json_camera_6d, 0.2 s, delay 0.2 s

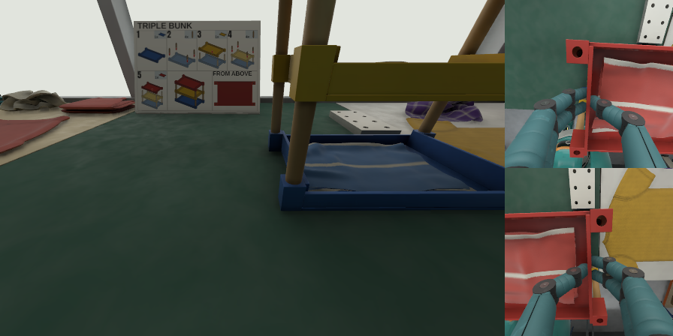R 313 -240 141, 0 85 53, 100 -1 3, 0, tips 0 -7 144, 12 9 146, -12 9 146. L 60 -237 139, 0 85 53, 100 -1 0, 0, tips 0 7 144, 12 -8 146, -12 -8 146. Base. Head 0 32. Camera 147, 0 -85 -53
{"right": {"position": [0.313, -0.240, 0.141], "rotation": [-0.031, -0.531, 0.847, 1.000, -0.013, 0.028], "gripper": 0.000, "thumb": [0.000, -0.007, 0.144], "index": [0.012, 0.009, 0.146], "middle": [-0.012, 0.009, 0.146]}, "left": {"position": [0.060, -0.237, 0.139], "rotation": [-0.006, -0.528, 0.849, 1.000, -0.005, 0.004], "gripper": 0.000, "thumb": [0.000, 0.007, 0.144], "index": [0.012, -0.008, 0.146], "middle": [-0.012, -0.008, 0.146]}, "base": [0.000, 0.000, 0.000], "head": [0.001, 0.558]}

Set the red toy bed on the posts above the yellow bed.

{"right": {"position": [0.313, -0.235, 0.144], "rotation": [-0.031, -0.531, 0.847, 0.999, -0.011, 0.030], "gripper": 0.000, "thumb": [0.000, 0.020, 0.127], "index": [0.012, -0.015, 0.133], "middle": [-0.012, -0.016, 0.133]}, "left": {"position": [0.060, -0.233, 0.142], "rotation": [-0.006, -0.527, 0.850, 1.000, -0.006, 0.003], "gripper": 0.000, "thumb": [0.000, -0.020, 0.127], "index": [0.012, 0.016, 0.134], "middle": [-0.012, 0.016, 0.134]}, "base": [0.000, 0.000, 0.000], "head": [0.001, 0.557]}
